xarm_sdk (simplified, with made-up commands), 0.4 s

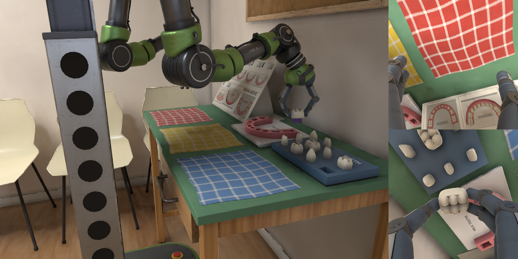R 525 -100 898, 0 0 -100, -91 42 0, 34, tips 0 -26 145, 12 26 147, -12 25 145. L 299 399 940, 0 0 -100, 42 91 0, 126, tips 0 75 145, 12 -74 147, -12 -74 147. Base. Camera -52 -913 1147, 26 92 -30, 96 -28 -4
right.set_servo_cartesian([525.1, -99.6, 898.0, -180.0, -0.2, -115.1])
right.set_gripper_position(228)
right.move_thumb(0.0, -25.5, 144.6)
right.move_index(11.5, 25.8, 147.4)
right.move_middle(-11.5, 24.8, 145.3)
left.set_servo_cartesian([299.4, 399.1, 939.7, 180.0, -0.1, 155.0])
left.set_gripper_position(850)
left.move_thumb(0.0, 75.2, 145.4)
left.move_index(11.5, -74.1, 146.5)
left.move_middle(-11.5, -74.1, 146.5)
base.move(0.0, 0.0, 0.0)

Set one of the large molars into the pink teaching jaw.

right.set_servo_cartesian([537.4, -53.5, 898.9, -179.9, 0.0, -101.7])
right.set_gripper_position(130)
right.move_thumb(0.0, -8.2, 139.3)
right.move_index(11.5, 3.7, 140.7)
right.move_middle(-11.5, 16.4, 143.2)
left.set_servo_cartesian([299.4, 399.2, 939.7, 179.9, 0.0, 155.0])
base.move(-0.1, 0.0, 0.0)
